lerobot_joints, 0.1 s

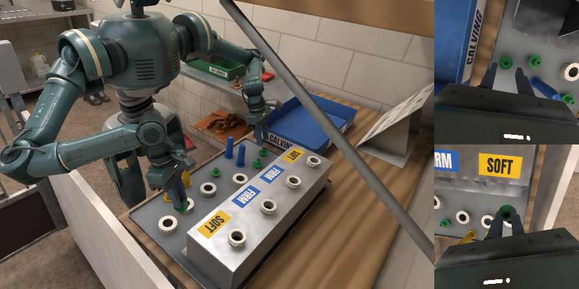R joints 47 52 -47 117 -119 92 32, 459 -225 151, 28 10 -95, 32 -95 0, 18. L joints 38 62 -57 127 -134 83 63, 402 259 79, 33 4 -94, 9 -100 -1, 40. Torso joints 473. Base. Camera 844 -551 690, -52 62 -58, 75 67 5
{"right_j1.pos": 46.9, "right_j2.pos": 51.5, "right_j3.pos": -46.6, "right_j4.pos": 116.8, "right_j5.pos": -119.4, "right_j6.pos": 92.1, "right_j7.pos": 31.9, "right_grip.pos": 16, "left_j1.pos": 38.1, "left_j2.pos": 62.1, "left_j3.pos": -57.1, "left_j4.pos": 126.7, "left_j5.pos": -134.0, "left_j6.pos": 82.8, "left_j7.pos": 63.3, "left_grip.pos": 36, "t1.pos": 472.8, "forward.pos": 0.0, "left.pos": 0.0, "turn_left.pos": 0.0}

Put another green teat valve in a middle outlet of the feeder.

{"right_j1.pos": 53.3, "right_j2.pos": 43.4, "right_j3.pos": -48.1, "right_j4.pos": 106.1, "right_j5.pos": -122.7, "right_j6.pos": 95.2, "right_j7.pos": 34.4, "right_grip.pos": 12, "left_j1.pos": 38.0, "left_j2.pos": 62.1, "left_j3.pos": -57.1, "left_j4.pos": 126.7, "left_j5.pos": -134.0, "left_j6.pos": 82.7, "left_j7.pos": 63.3, "left_grip.pos": 36, "t1.pos": 472.8, "forward.pos": -0.1, "left.pos": 0.2, "turn_left.pos": 0.0}
